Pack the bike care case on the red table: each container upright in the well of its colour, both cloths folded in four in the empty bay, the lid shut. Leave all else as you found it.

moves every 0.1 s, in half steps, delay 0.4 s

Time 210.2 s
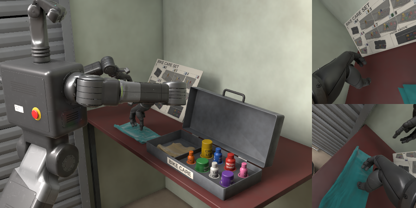C520 R473674654500600500441500581046t515516625i524577625m506577626r490540566l479539560e516602567 L456644706507599512452514414046t515483624i524423625m506423625r490460566l479461560e365620666

R500512498
R498506498
R498504498
hold
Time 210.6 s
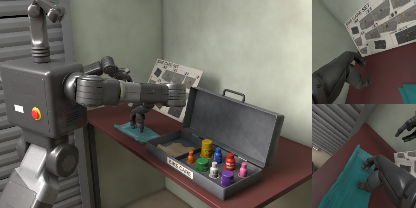C520 R473677654500600500441500580046t515516625i524577625m506577626r490540566l479539560e516604567 L456644706507599512452514414046t515483624i524423625m506423625r490460566l479461560e365620666

Rt501501500m500501500
hold
hold
Rt500506500i500495500m500495500
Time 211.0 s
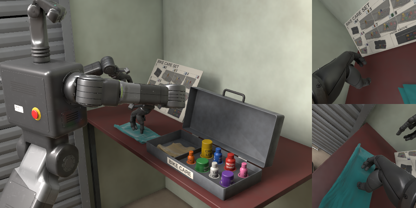C520 R473678654500600500441500581046t515516625i524577625m506577625r490540566l479539560e515605567 L456644706507599512452514414046t515483624i524423625m506423625r490460566l479461560e365620666

hold
Ri500495500
R498504496t500505500i500495500m500495500
Rt500505500i500495500m500495500
Rt500506500i500494500m500495500
Rt501506500i500494500m500495500
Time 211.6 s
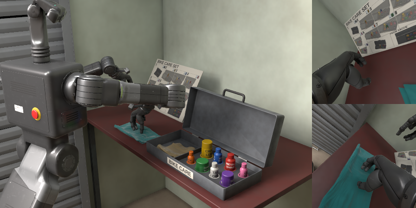C520 R474678654500600500441500581040t515518625i524573625m506573625r490540566l479539560e515605567 L456644706507599512452514414046t515483624i524423625m506423625r490460566l479461560e365620666

Rt501507499i500494499m500495500
Rt501507499i500494499m500495500
Rt500507500i500494500m500495500
Rm500495500
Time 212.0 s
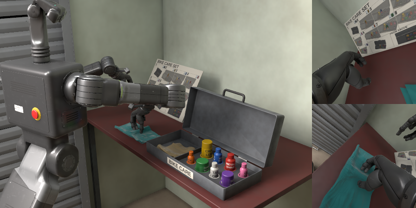C520 R473678654500600500441500581032t514521625i524568626m506567625r490540566l479539560e515605567 L456644706507599512452514414046t515483624i524423625m506423625r490460566l479461560e365620666

Rt500506500i499495500m500495500
Rt500508499i499494500m500495500
Rt500509499i500494500m500495500
Ri500494500m500495500
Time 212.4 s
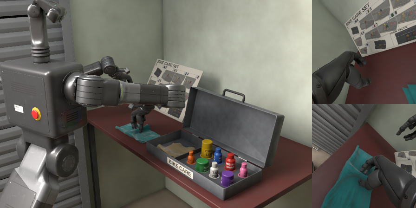C520 R474678654500600500441500581020t515526625i524562625m506561625r490540566l479539560e515605567 L456644706507599512452514414046t515483624i524423625m506423625r490460566l479461560e365620666

Rt501507499i500493499m500494499
Rt501502499i500492499m500493499
Ri499497499m500493499
Rt501512497i498494497m499495497
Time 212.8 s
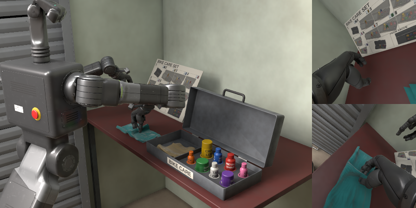C520 R473678654500600500441500581011t514531625i524557626m506556626r490540566l479539560e515605567 L456644706507599512452514414046t515483624i524423625m506423625r490460566l479461560e365620666

Rt503524492i497490496m499492495r500500498l500500498
Rt505535485i496485493m498488491r500500497
Rt505535484i495484493m498486491l501500497
Rt505534483i496484492m497485491r500500497
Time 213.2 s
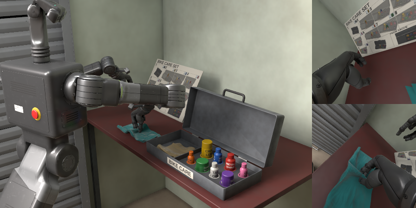C520 R473678654500600500441500581004t514531625i524551626m507550626r490540566l479539560e515605567 L456644706507599512452514414046t515483624i524423625m506423625r490460566l479461560e365620666

Rt505534483r500500497l501500498
Ri495484492m497483490r500500497l500500498
Rt505535483r500500497l500500498
Rl500500498
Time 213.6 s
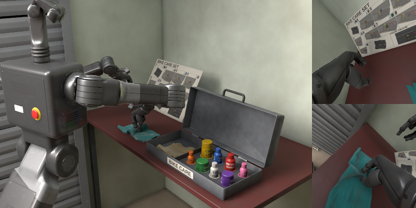C520 R473678654500600500441500581000t514536624i523549625m507551625r490540563l479539557e515605567 L456644706507599512452514414046t515483624i524423625m506423625r490460566l479461560e365620666

R500498496r500501497l500501498
R500490496i495483492l500501498e502488502
R500476498
R498460500r499501499l500501499
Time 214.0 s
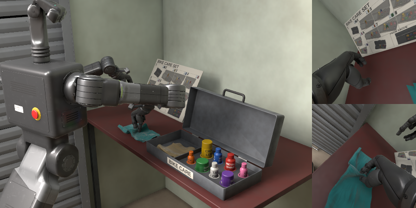C520 R473678654500600500441500581000t514536624i524549625m507552625r490540560l479539554e515605567 L456644706507599512452514414046t515483624i524423625m506423625r490460566l479461560e365620666

R498454498498498500500l500501499
R500452498
R500452500r500501499
R502452500
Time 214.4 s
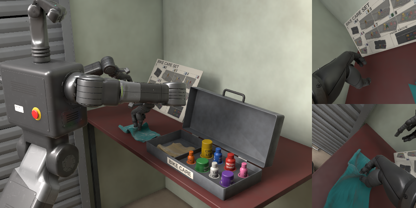C520 R474675654500600500441500581000t514537624i523549625m507552625r490541557l479540552e516603567 L456644706507599512452514414046t515483624i524423625m506423625r490460566l479461560e365620666

R502452498r500501499
R504454498
R506452498e504474496
R506454496e504474496
